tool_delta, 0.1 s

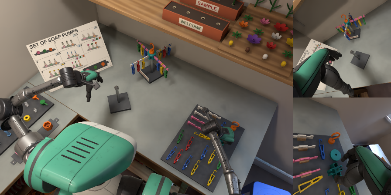R 369 1118 534, 0 100 0, 98 0 20, 29, tips 15 16 125, 15 78 125, 6 44 74, -10 40 66, -21 39 59. L -241 879 668, 0 100 0, -35 0 -94, 96, tips 15 12 123, 21 -106 124, 4 -106 125, -13 -107 122, -28 -104 102. Base. Camera 1181, 0 82 58, 100 0 0

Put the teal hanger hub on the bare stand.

R501499502500500500500t499500500i500500500m499500500r500500500l500500500 L500500500 B500500500
